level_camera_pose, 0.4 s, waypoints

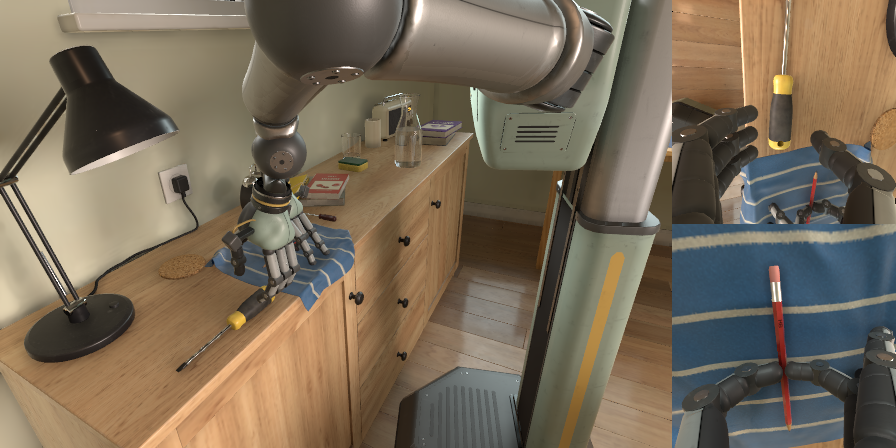R -134 437 797, 7 100 -5, 86 -8 -51, 1, tips 0 -10 128, 23 87 142, 0 9 130, -23 80 144. L -159 366 573, -30 95 8, -81 -30 51, 53, tips 0 36 145, 23 -34 146, 0 -34 147, -23 -34 146. Base. Camera 667, -2 43 90, 100 6 0
R467609449507600495586492449001t500500500i500500500m500500500r500500500 L460591393470595508419470551053t500500500i500500500m500500500r500500500 B500500500

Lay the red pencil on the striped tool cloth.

R467610449506600496586493449015t500492500i500514489m500508500r500516490 L460591393470595507419470551052i500501500
